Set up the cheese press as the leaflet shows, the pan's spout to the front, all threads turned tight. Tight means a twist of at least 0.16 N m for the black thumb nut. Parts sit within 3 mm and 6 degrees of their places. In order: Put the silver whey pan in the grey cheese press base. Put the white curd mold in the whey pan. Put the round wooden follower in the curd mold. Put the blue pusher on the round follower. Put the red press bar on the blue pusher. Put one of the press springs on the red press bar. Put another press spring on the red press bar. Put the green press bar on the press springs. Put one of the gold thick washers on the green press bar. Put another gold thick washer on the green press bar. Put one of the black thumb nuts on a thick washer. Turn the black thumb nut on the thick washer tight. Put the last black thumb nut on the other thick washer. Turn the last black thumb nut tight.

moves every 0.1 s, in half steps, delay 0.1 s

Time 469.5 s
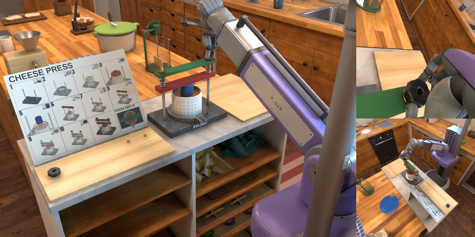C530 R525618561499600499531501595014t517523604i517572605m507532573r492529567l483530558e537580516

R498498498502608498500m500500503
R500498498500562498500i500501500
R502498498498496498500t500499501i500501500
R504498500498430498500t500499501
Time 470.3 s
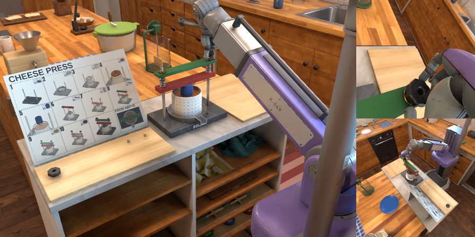C530 R525618561501600499518501598022t516519607i516578605m507532576r492529570l483530560e534580516

R504496502500366502500m500503508l500501505
R502498502502366504500m499503507r500501503
R502498502500364504500t501503498i500496500m499502505r500502505l499502507
R502498504500364504500t501504498i500495500
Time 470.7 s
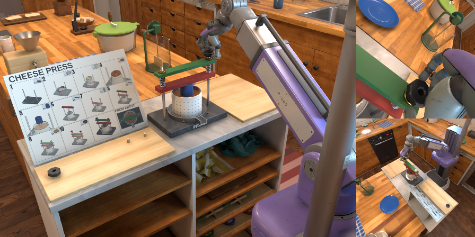C530 R525618561501600499435501576023t516519607i517578605m506535584r492530574l483531565e553580521

R502496504500392504500t501504498i500495500l500501505
R502496502500438504500t500504499i500495500
Rt499501500i500498499
Rt500504499i501496498m500500498r500499498l501500499
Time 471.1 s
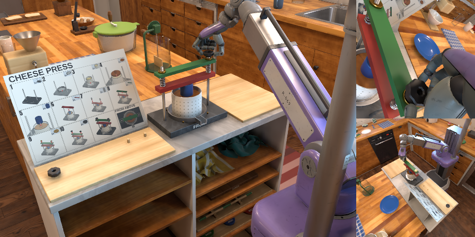C530 R525618562500600500403500526018t517522605i517574606m506536586r492532578l482532570e560580537

R502498500498526500500t500507498i501493497m501498496r500499496l501499496
R502498500498574500500i501492497m501498496l502499496
R502498498500614500500t500508498i501491497m500498496r500499496l502499496
R502498496502630500500m500498496r500499496l502499496
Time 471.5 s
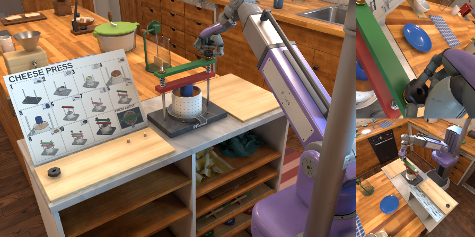C530 R525618562500600499415501553016t517523605i517573605m507534583r492531575l483531567e560580533

R502498496502634498500m500499496r500499496l501499496
R502498498502634498500t501507498m500499496r500499496l501499496
R502498498502634498500m500499496r500499496l501500497
R500498498502636500500m500499496r500499496l500500497
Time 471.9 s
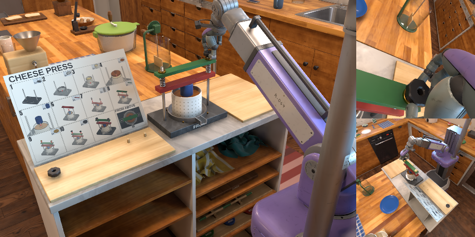C530 R525618561500600499487501599014t517523605i517573605m507533578r492530571l484530561e547580517

R500498498502636498500t500504499i500496499m500500499r500500499l500500499
R500496498502636498500t499500500i500501500m500501502r500501502l500500502
R500496498500606498500m500501503l500500502
R500498498500560498500t500499500l500500502
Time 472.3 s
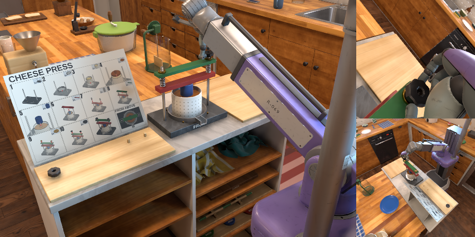C530 R525618561499600501568500573016t516523605i517574605m507533577r492530570l484530561e526580519

R502498500498494498500i500500499
R504500500498430498500t500498501i500501500
R504498500498386500500t500496502i500503500
R506500499500368500500t499497502
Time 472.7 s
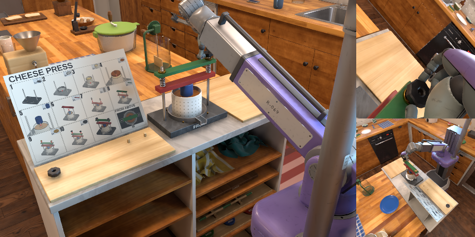C530 R525618561500600500558500581018t516521605i517575605m507533578r492530571l483530562e524579521

R504498500500366502500t500498501m500500502r500500501l500500502
R504498500500366502500m500502505r499501503l499501504
R504496502500364502500t500500499m500502506r499500504l499501505
R504498502502362504500m500503506r499501503l500501504
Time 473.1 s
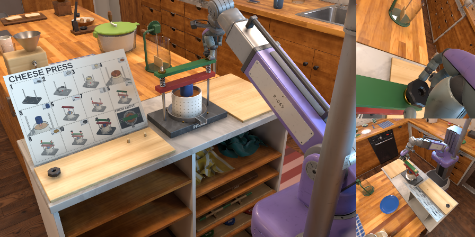C530 R525618561501600499474502597023t516518607i517578605m507534581r492531573l483530564e544580517

R502498504500364504500t501503498i500497500m500502505r500501504l500502506
R502498502500366504500t501504498i500495500
R500496504500392504500t501504498i500495500
R502496502500438504500t501505499i501495500
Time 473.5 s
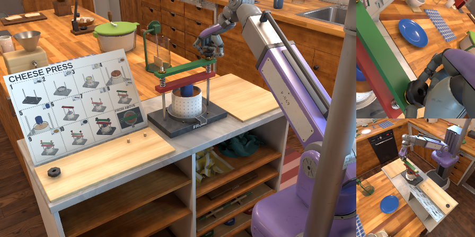C530 R525618562501600500409501541019t517522605i517575605m507536587r491532578l482532570e558580530

Rt499502500i500498499r500499499
Rt499504499i500496498m500499497r500499496l500500498
R502498500498526500500m500498496l501499496
R502498498498574498500m500498496r500499496
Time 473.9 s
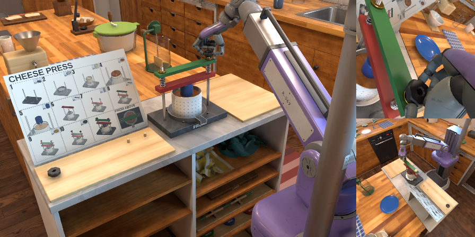C530 R525618562500600500404500527017t517523604i517573605m507536586r491531577l482532569e561580537

R502498498500614500500m500498496r500499496l501499496
R502498496502630500500t500504499m500498496r500499496l501499496
R502498498502634500500t501505499i501495499m500498496r500499496
R500498498502634498500m500499496r500499496l501500496
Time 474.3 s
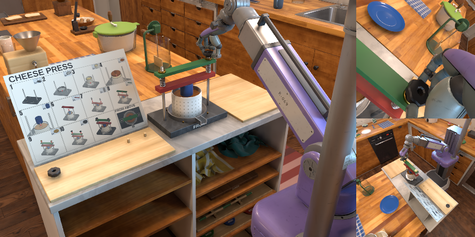C530 R525618561500600499446501584015t516523604i517573605m507533580r492530573l483531564e555580523

R500498498502634498500t501506498i501493498m500499496r500499496
R500498498502634498500t501507498m500499496r500499496l501500497
R500498498502634498500t500503499i500496499m500500499r500500499l501500500
R500498498502634498500t500499500i500501500m500500502r500501502l500500502
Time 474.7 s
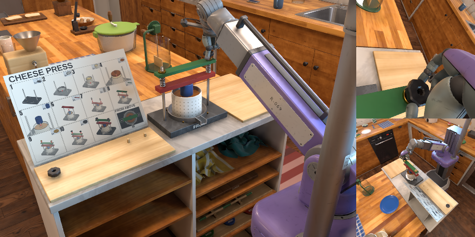C530 R525618561499600499531501595014t516523604i517573605m507532576r492529569l483530560e536580516

R500498498500608498500m500501503
R500496498500560498500i500501500
R502498500498494498500t500499501
R504498500498430498500t500498501i500501500
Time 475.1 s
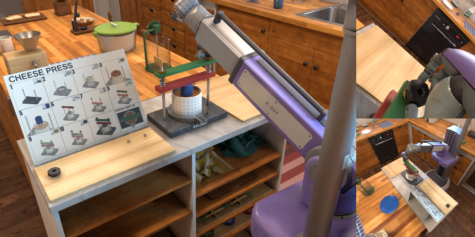C530 R525618561499600501579500562017t516522604i517575605m507532578r492530571l483531562e520579523

R506500499498386500500t499496502i500503500
R506500499500368500500
R504498500500366502500i500501500m500500502r500500502l500500502
R504498502500364502500t500499500m500502505r500501503
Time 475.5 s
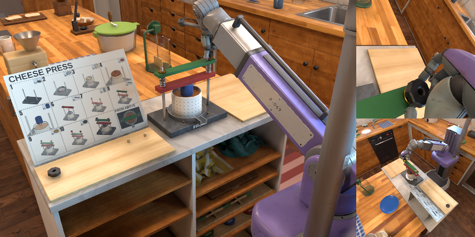C530 R525619561501600499519501598022t515519606i517578605m507533579r492530571l483531562e534580517

R504498502500364502500t501500500m500503506r500500504l500500502
R502498502502364504500m500503505r499501503l500500502
R502496502500366504500t501503499i500497500m499502504r499501504l499502507
R502496502500366504500t501504498i500495500
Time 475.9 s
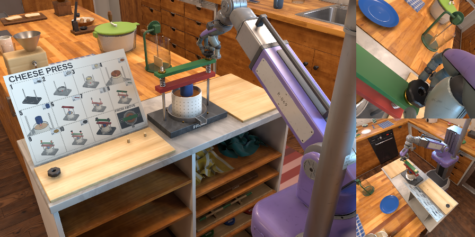C530 R525619561501600499435501576023t516518606i517577605m507535585r491530575l483530565e553581521

R502496504500392504500t501504498i500495500
R502496502500438504500t501504499i500498500
R502498500t500501500
Rt499504499i500496498m500500498r500499498l501500499
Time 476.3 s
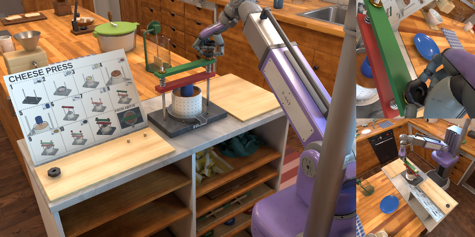C530 R525618562500600500404500526018t517522605i517574606m506536586r491531578l482532570e560580537

Rt499506498i501492497m501498496r500499496l501499496
R502498500498508500500t500503499i501496498m501498496l502499496
R502498500498548500500i501496499m501498496r500499496l502499496
R502498498500596498500m500498496r500499496l501499496
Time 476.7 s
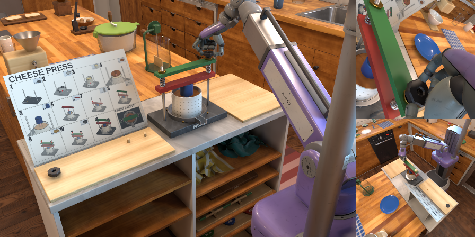C530 R525618562500600499405500530016t517523604i517573605m507534583r491531575l483531566e560580537

R502500496502624500500m500499496r500499496
R502498496502632500500t500504499i500496499m500499496r500499496l500500497
R502498498502634500500t500505499i500495499m500499496r500499496l501500497
R500498498502636498500t501505499i501494498m500499496r500499496l501500497
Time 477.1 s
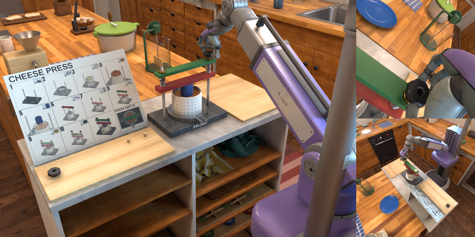C530 R525618561500600499455501589015t517523604i517573605m507533578r491529571l483531562e553581521

R500498498502634498500t501506499i501493498m500499496r500499496l501500497
R500498498502634498500t501505499i501494498m500500498
R500498498502636498500t500502500i500498500m500500501r500501500l500500501
R500498498500628498500t500499500i500501500m500500503r500501502l500500502
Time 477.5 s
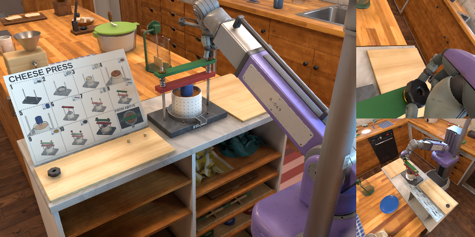C530 R525618561499600500541501591014t517523605i517573605m507532574r492528568l483530558e534580516

R500498498500586498500
R500498498500530498500t500499500i500501499
R502500498498460498500
R504500500498404500500t499497502i499503500
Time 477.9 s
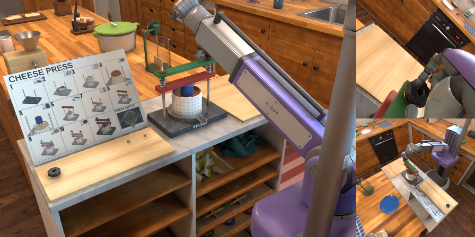C530 R525618561500600501577500564017t516522605i517575605m507532577r492529570l483530560e520579523

R506500499498374500500i499503500
R506498499500366500500
R504498502500364502500t500499500i500501500m500502505r500501503l500501505
R504498502500366502500m500503507l499501506
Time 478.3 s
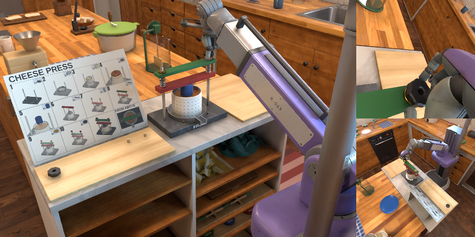C530 R525619561501600499507501600021t515519606i516578605m507532577r492529570l483530560e536580516

R504496502500366504500m500503507r500501503l499500504
R502498502500364504500t501502499i500498500m499503506r500501505l499501507
R502498504500364504500t501504498i500495500
R500498504500372504500t501504498
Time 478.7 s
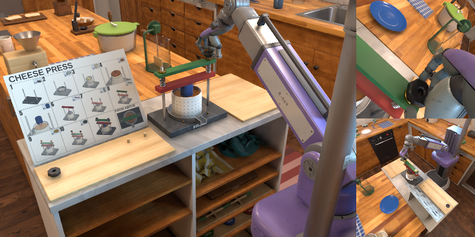C530 R525619561501600499427502569022t516520606i517577605m506535585r492531576l482531568e555580523

R502496502500412504500t501504499i501495500
R502496502t500501500i500499500
Rt499503499i500497499m500500499r500500499l501500500
R502498500500506500500t500506499i501495498m501498496r500499496l501500497
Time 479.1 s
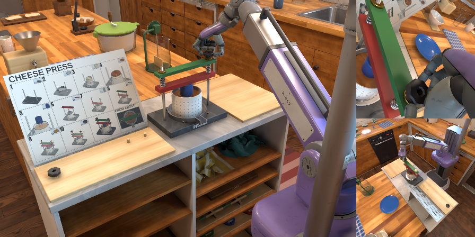C530 R525618562500600500403500526018t517522605i517574605m506536586r492531578l482532570e560580537

R502498498500548500500t500504499i501497499l502499496
R502498498500596500500i501496499m500498496r500499496
R502498496500626500500m500498496r500499496l501499496
R502498496500634500500t500504499m500498496r500499496l501500497
